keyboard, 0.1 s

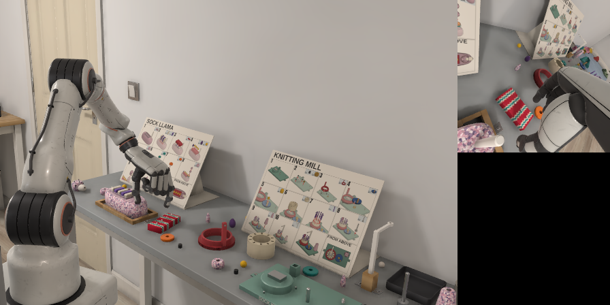R -239 635 1526, -3 100 -9, 98 1 -21, 54, tips 21 15 177, 21 118 178, 8 62 105, -14 57 94, -30 55 85. Base. Camera 1552, 1 29 96, 100 -3 0

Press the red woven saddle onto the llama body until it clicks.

> d11 f9 w1 i1 e4
